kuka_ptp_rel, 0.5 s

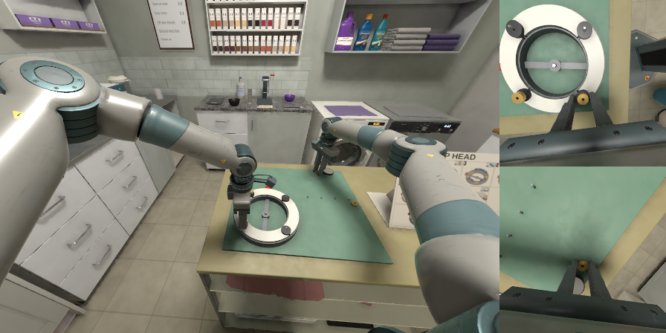R joints 87 48 -97 51 -86 82 -93, 719 -553 864, 0 0 -100, 99 10 0, 25. L joints 113 -2 -120 102 -71 57 167, 497 -96 908, 0 0 -100, -97 25 0, 35. Torso joints 677. Base. Camera 141 -25 1417, 78 -20 -60, -26 -97 0

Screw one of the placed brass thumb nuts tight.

R: PTP_REL {A1 5.66, A2 2.09, A3 0.70, A4 6.12, A5 -0.50, A6 5.79, A7 -2.11}
R: GRIP(0.0)
L: PTP_REL {A1 -5.20, A2 2.94, A3 6.06, A4 0.25, A5 -5.64, A6 6.53, A7 -57.42}
L: GRIP(0.2)
